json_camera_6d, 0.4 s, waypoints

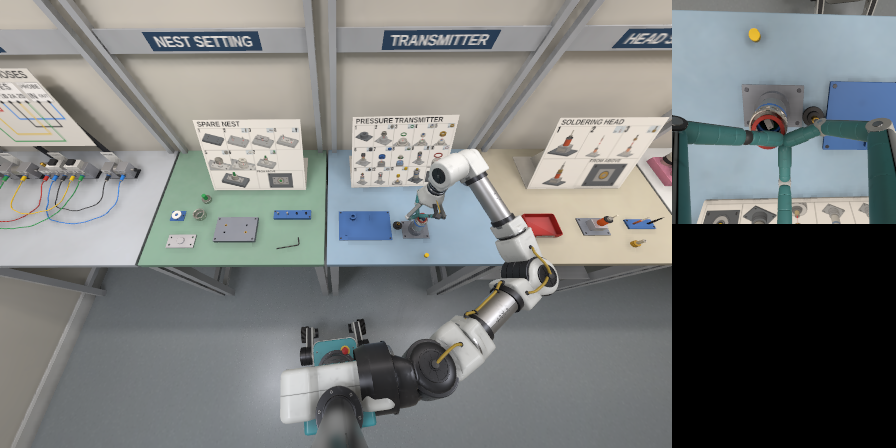R 313 -23 938, -1 44 90, -88 -44 20, 0, tips 0 -7 167, 5 3 166, -5 4 167. Base. Camera 1777, -1 -45 -90
{"arm": {"position": [0.313, -0.023, 0.938], "rotation": [-0.482, 0.785, -0.389, -0.876, -0.438, 0.202], "gripper": 0.000, "thumb": [0.000, -0.007, 0.167], "index": [0.005, 0.003, 0.166], "middle": [-0.005, 0.004, 0.167]}, "base": [0.000, 0.000, 0.000]}

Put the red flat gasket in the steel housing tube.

{"arm": {"position": [0.314, -0.019, 0.948], "rotation": [-0.481, 0.786, -0.388, -0.876, -0.439, 0.199], "gripper": 0.000, "thumb": [0.000, -0.003, 0.165], "index": [0.001, 0.001, 0.165], "middle": [-0.002, 0.000, 0.164]}, "base": [0.000, 0.000, 0.000]}
